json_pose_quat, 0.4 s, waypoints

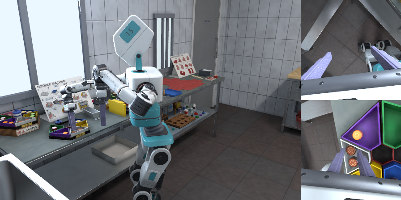R 514 -3 915, -13 32 -94, 36 -87 -34, 40. L 301 320 1106, 0 0 -100, 0 -100 0, 128. Base. Camera 250 1572 1626, -15 -93 -32, -99 16 0
{"right": {"position": [0.514, -0.003, 0.915], "rotation": [0.171, -0.965, -0.193, 0.035], "gripper": 0.040}, "left": {"position": [0.301, 0.320, 1.106], "rotation": [0.000, -1.000, 0.000, 0.000], "gripper": 0.128}, "base": [0.000, 0.000, 0.000]}

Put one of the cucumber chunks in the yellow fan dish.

{"right": {"position": [0.494, -0.054, 0.969], "rotation": [0.169, -0.966, -0.193, 0.034], "gripper": 0.043}, "left": {"position": [0.300, 0.320, 1.106]}}
